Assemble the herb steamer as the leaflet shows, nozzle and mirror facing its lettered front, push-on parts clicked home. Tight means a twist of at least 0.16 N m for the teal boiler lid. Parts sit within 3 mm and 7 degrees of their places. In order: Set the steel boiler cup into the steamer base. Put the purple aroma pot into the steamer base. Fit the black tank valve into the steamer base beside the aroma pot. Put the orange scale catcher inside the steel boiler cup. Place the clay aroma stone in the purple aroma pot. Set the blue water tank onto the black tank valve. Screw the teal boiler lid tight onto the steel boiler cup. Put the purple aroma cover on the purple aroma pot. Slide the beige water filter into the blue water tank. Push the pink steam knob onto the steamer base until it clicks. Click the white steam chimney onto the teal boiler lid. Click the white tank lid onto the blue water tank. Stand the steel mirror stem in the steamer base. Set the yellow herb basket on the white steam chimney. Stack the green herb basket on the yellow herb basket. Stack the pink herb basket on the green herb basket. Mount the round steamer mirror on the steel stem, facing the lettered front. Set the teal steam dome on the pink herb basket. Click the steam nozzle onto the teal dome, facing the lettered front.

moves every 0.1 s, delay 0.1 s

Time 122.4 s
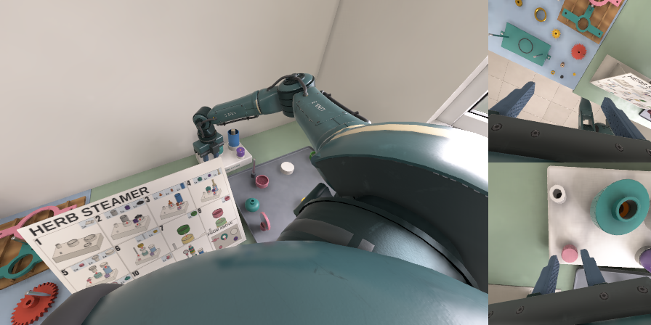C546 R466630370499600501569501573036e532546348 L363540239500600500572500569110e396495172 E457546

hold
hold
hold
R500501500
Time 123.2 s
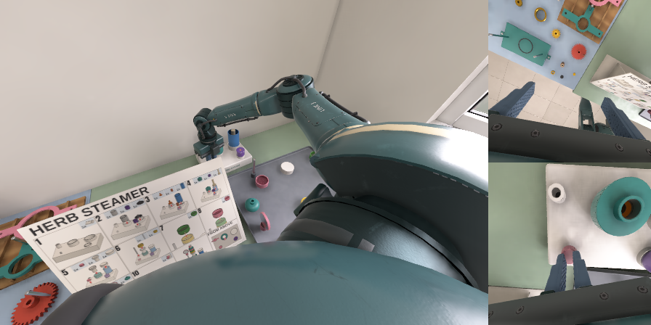C546 R466631371499600501569500572013e532547348 L363540239500600500572500569110e395495172 E457546

R500514500
R500517500500500500500
R500520500
R500521500
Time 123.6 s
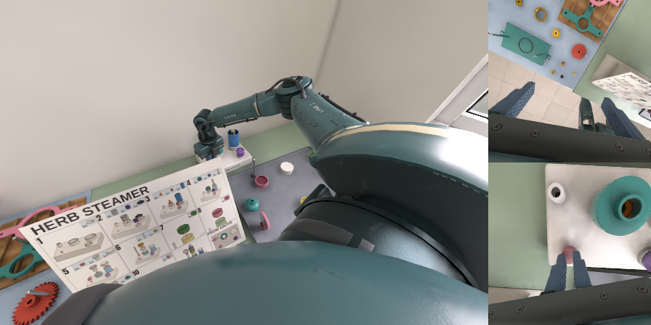C546 R466632371499600501569500572013e531547349 L363540239500600500572500569110e395496173 E457546

hold
hold
R500511500
R500502500
R500500500
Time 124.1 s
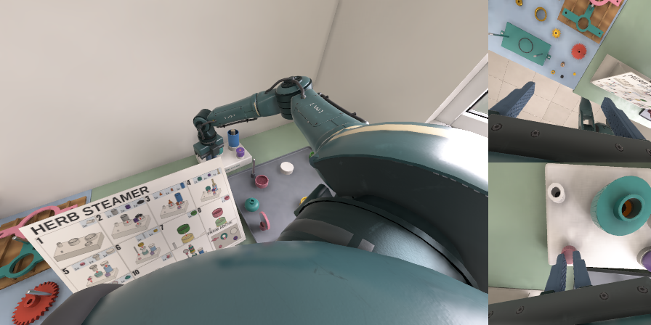C546 R466631371499600501569500572013e531547349 L363541239500600500572500569110e395496173 E457546

R501499500
R507495501500501500500
R515491503499503499500
R526486507499506499500e522486501
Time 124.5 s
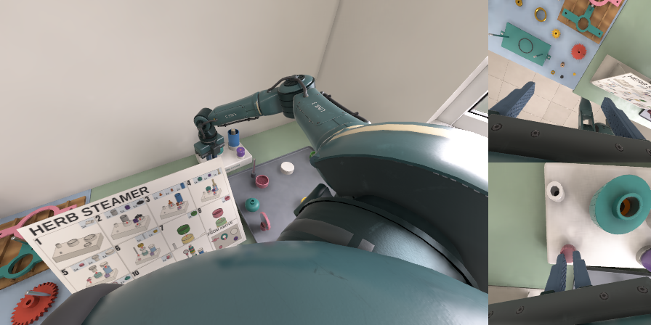C546 R469630371500600500570500572012e535545349 L363540239500600500572500569110e396495172 E457546

R536482509500508500540e534485500
R543481509500510500540
R548482509500512500540
R550484509500512500540
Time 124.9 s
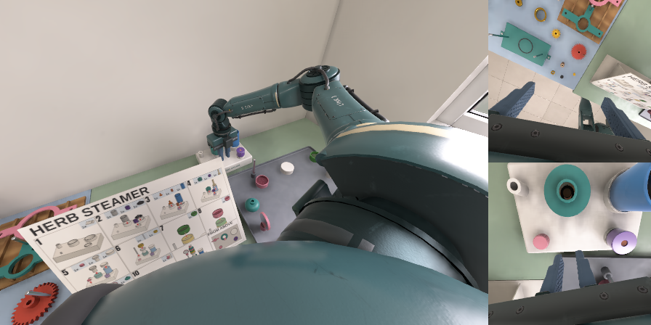C546 R482623374500600500577500563026e547541348 L363541239500600500572500569110e395495172 E457546

R551488507500513500533
R552491505500514499500
R552493504500515500500
R552496502499515500500
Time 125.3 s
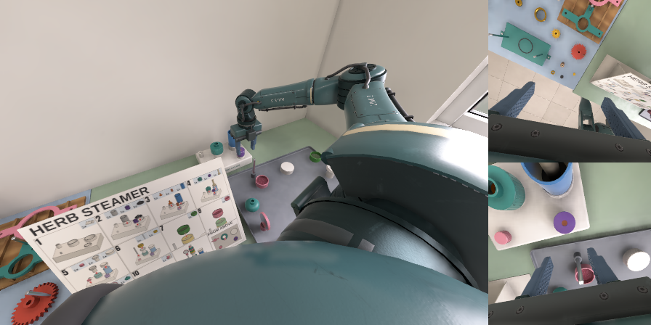C546 R508617377500600501590500544066e573540341 L363540239500600500572500569110e395495172 E457546

R553499500499516500500
R553501499500516499500
R553503497500516499500
R553505495500516500500
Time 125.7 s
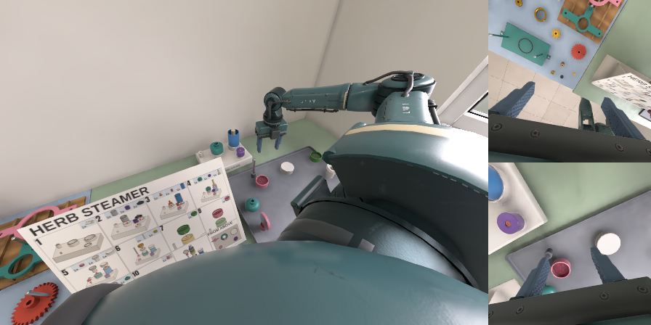C546 R528617377500600500597500524068e585541333 L363540239500600500572500569110e395495172 E457546

R552506494500515500500
R552507493500515500500
R551509492500515500500e522506471
R551510491500514499500e521507470
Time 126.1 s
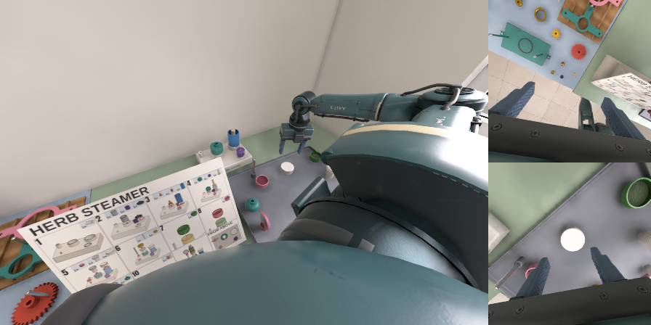C546 R551619374499600500600501500068e599543320 L363540239500600500572500569110e395495172 E457546

R551510489500514499500e518507471
R551510489500513500500
R551510490500512500500
R549509491500511500500
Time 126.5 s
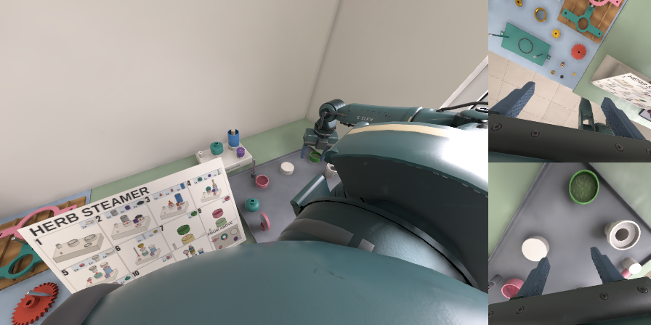C546 R577624369500600500597501477068e609546304 L363541239500600500572500569110e395495172 E457546

R545508493500509500500e507503483
R536506496500507500500e505504487
R524504498500504499500
R513502498500502499500
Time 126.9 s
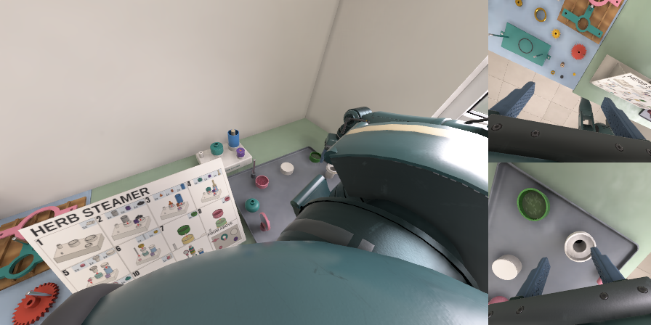C546 R593627367499600500594501465068e611547299 L363541239500600500572500569110e395496172 E457546

hold
hold
hold
hold
hold
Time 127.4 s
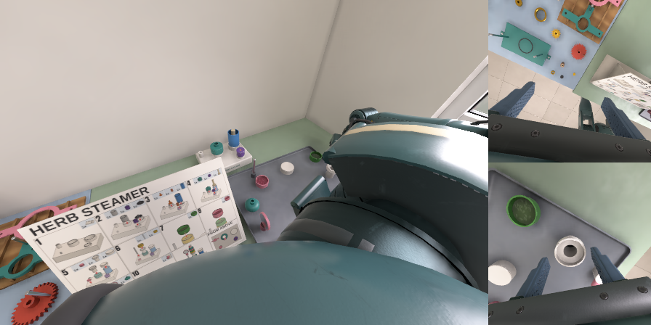C546 R596627366500600500593500464068e611546297 L363540239500600500572500569110e396495172 E457546

R499500501
hold
hold
hold
R501507498
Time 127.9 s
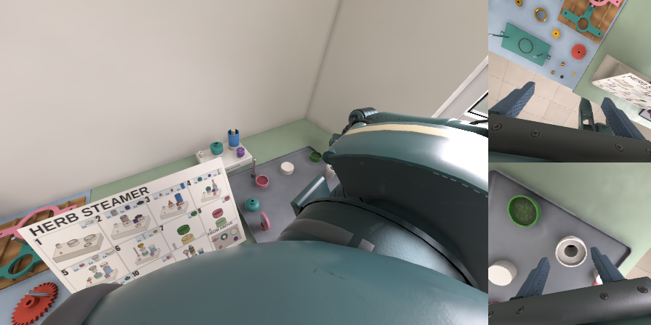C546 R596627367500600500593500464068e611546298 L363540239500600500572500569110e396495172 E457546

R501513497499500500500
R501517498
R500518500
R500515500e498504504
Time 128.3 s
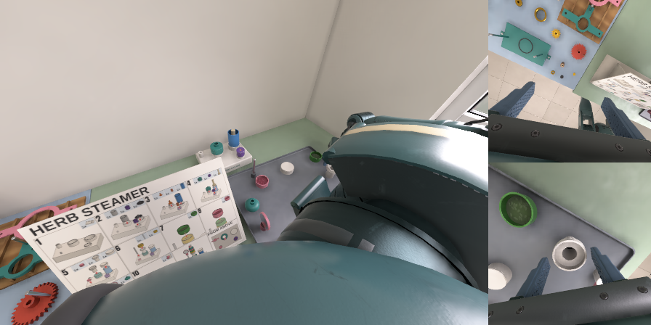C546 R597633366500600499593500464068e610547300 L363540239500600500572500569110e396495172 E457546

R500511500
R501506500
hold
hold
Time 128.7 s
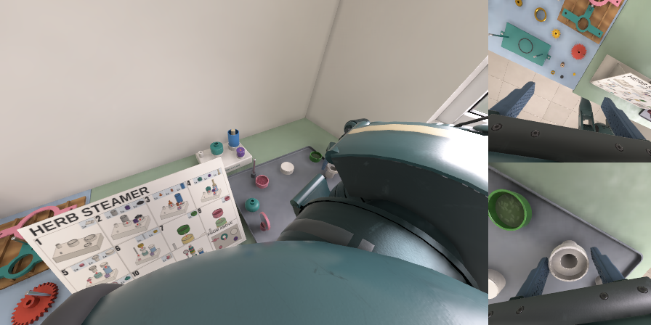C546 R597637366500600499593500464068e610548301 L363540239500600500572500569110e395495172 E457546

R500500500500500500479
hold
hold
hold
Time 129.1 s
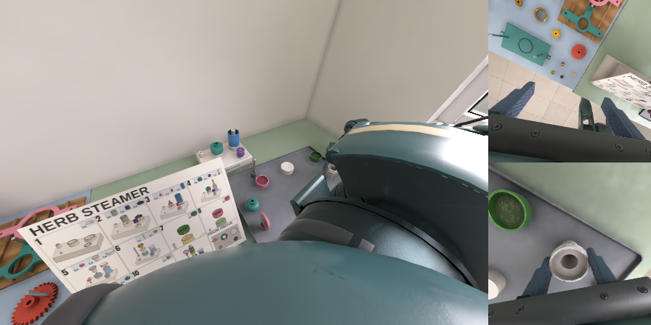C546 R597637366500600500593500464055e610548301 L363540239500600500572500569110e396495172 E457546

hold
hold
R494496501500500500490
R486492503
R475489506
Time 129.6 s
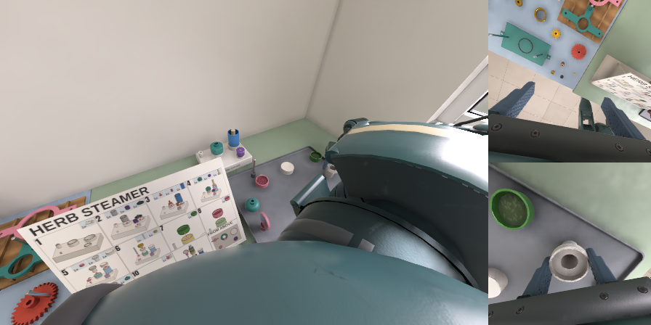C546 R594635366500600500593500464055e610547302 L363540239500600500572500569110e395495172 E457546

R464487509
R456486511e492498517
R451485512e490500519
R450485512
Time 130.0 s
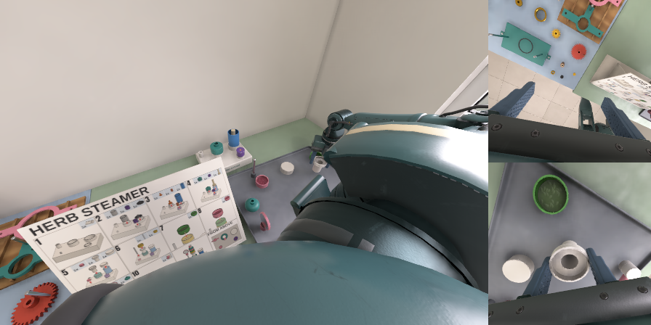C546 R578630370501600500593499464055e607546307 L363540239500600500572500569110e396495172 E457546

R449485511500500501500
R449486510
R450486510
R449486510
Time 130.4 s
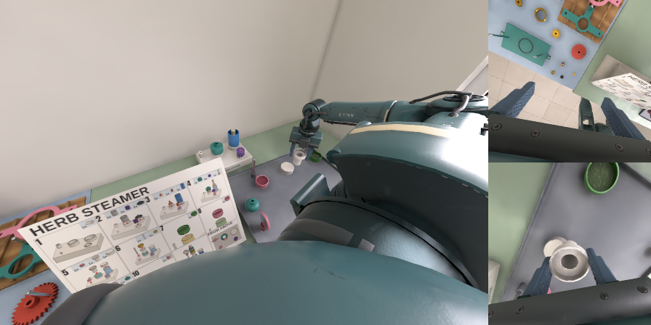C546 R553623376500600500593500463055e598544321 L363541239500600500572500569110e395495172 E457546

R449486509
R449487509
R449487510
R449487510e464491525
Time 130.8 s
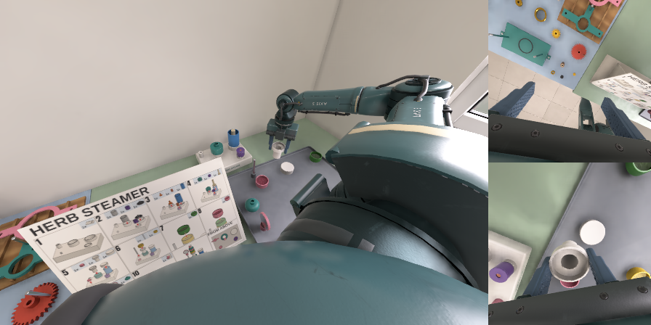C546 R531617380500600500593500463055e585541333 L363541239500600500572500569110e395495172 E457546

R449487510e462489524
R448487510e460489522
R449488510
R449489510
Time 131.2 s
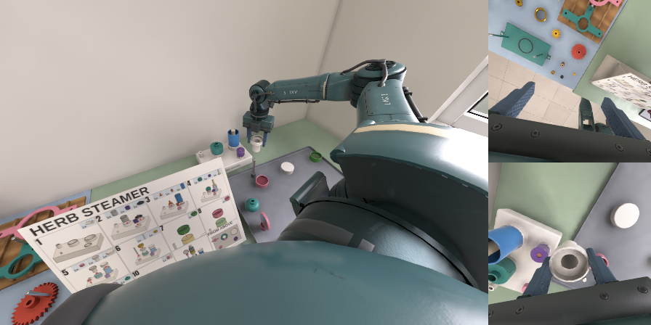C546 R511613384500600500593500463055e572537341 L363541239500600500572500569110e396496172 E457546

R449490510
R449491511
R449493511
R451496511
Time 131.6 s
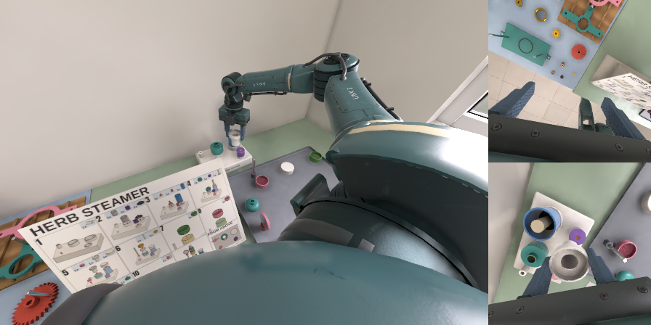C546 R488609389500600500593500463055e551536347 L363541239500600500572500569110e395495172 E457546

R455497511
R464500509
R475502506
R488501503
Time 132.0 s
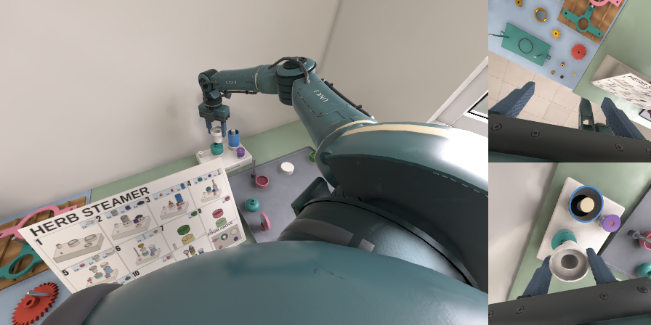C546 R469608393500600500593500463055e527538348 L363541239500600500572500569110e396495172 E457546

R497500502
R500500501
hold
hold
R500506500
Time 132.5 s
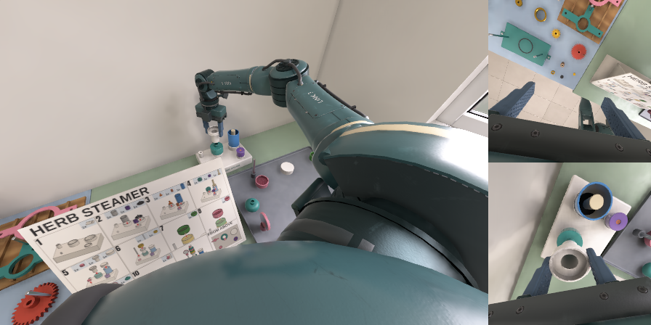C546 R468608393500600500593500464055e526538348 L363541239500600500572500569110e395495172 E457546

R500512500
R500513500500500499500
R500510500
R500506500
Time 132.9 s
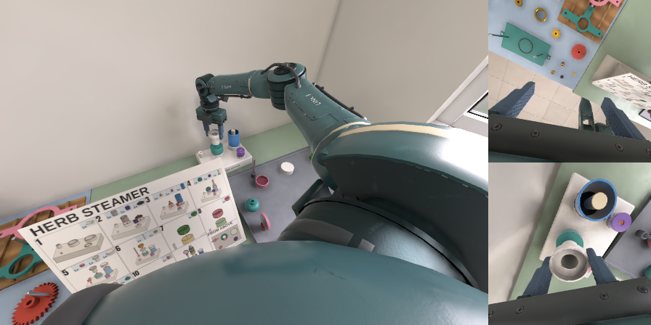C546 R468612393501600500593499464055e525540347 L363541239500600500572500569110e395495172 E457546

hold
hold
R500506500
R500513500
